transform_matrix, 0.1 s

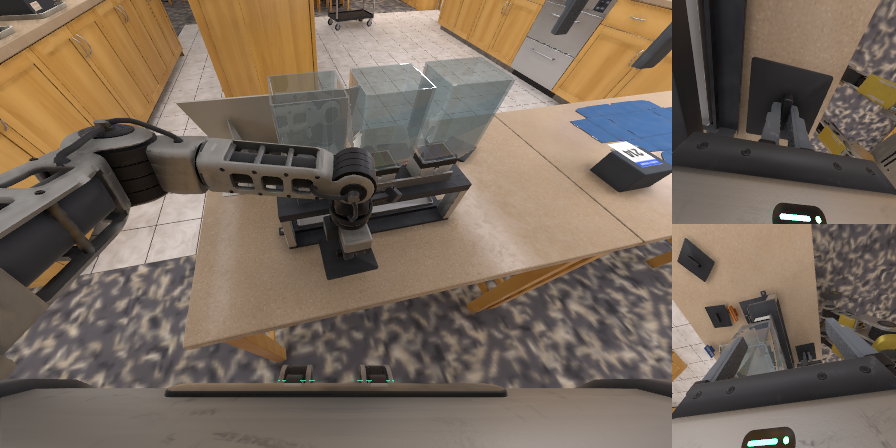R 461 -330 1202, 0 0 -100, -98 -21 0, 110. L 347 -24 869, 0 0 -100, -97 -23 0, 11. Base. Head 0 54. Camera 113 0 1292, 58 0 -81, 0 -100 0
right matrix: 0.214 -0.977 0.000 0.461 -0.977 -0.214 0.000 -0.330 0.000 0.000 -1.000 1.202; gripper: 0.110
left matrix: 0.233 -0.973 -0.003 0.347 -0.973 -0.233 -0.004 -0.024 0.003 0.004 -1.000 0.869; gripper: 0.011
base: 0.000 0.000 0.000
head: 0.000 0.950

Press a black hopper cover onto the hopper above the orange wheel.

left matrix: 0.232 -0.973 -0.003 0.349 -0.973 -0.232 -0.004 -0.023 0.003 0.004 -1.000 0.922; gripper: 0.000
